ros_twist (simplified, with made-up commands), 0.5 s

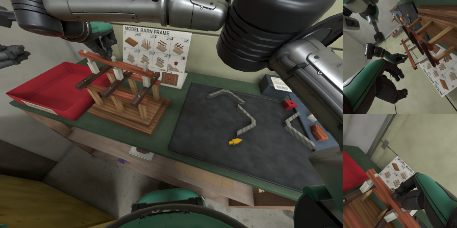R 552 178 270, 35 -2 -94, 93 -8 35, 0, tips 16 51 121, 26 50 125, 5 51 123, -10 41 59, -21 41 53. L 535 420 299, 87 -50 -1, 50 87 1, 27, tips 15 -26 125, 24 -68 126, 6 -68 125, -10 -40 67, -22 -39 59. Base. Camera 133 -8 449, 62 -6 -78, -9 -100 1

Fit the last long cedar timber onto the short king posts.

right_twist: {linear: {x: 0.001, y: 0.002, z: -0.025}, angular: {x: 0.00, y: 0.00, z: 0.00}}
right_gripper: {position: 0.000}
right_thumb: {thumb_x: -0.002, thumb_y: 0.000, thumb_z: 0.004}
right_index: {index_x: 0.000, index_y: 0.000, index_z: 0.000}
right_middle: {middle_x: 0.001, middle_y: 0.002, middle_z: 0.001}
right_ring: {ring_x: -0.002, ring_y: 0.002, ring_z: -0.001}
right_little: {little_x: -0.001, little_y: 0.002, little_z: -0.004}
left_twist: {linear: {x: 0.000, y: 0.000, z: 0.000}, angular: {x: 0.00, y: 0.00, z: 0.00}}
left_gripper: {position: 0.027}
left_thumb: {thumb_x: 0.000, thumb_y: 0.000, thumb_z: 0.000}
left_index: {index_x: 0.000, index_y: 0.000, index_z: 0.000}
left_middle: {middle_x: 0.000, middle_y: 0.000, middle_z: 0.000}
left_ring: {ring_x: 0.000, ring_y: 0.000, ring_z: 0.000}
left_little: {little_x: 0.000, little_y: 0.000, little_z: 0.000}
cmd_vel: {linear: {x: 0.000, y: 0.000}, angular: {z: 0.000}}
